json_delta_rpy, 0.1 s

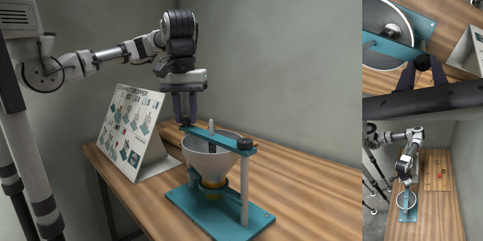R 420 -383 224, 0 0 -100, -33 94 0, 29. Base. Camera -12 -739 399, 72 62 -31, 63 -77 -8

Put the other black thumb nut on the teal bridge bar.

{"arm": {"position": {"x": 0.0, "y": 0.0, "z": -1.0}, "rotation": {"roll": 0.0, "pitch": 0.0, "yaw": -11.3}, "grip": 0.00}}
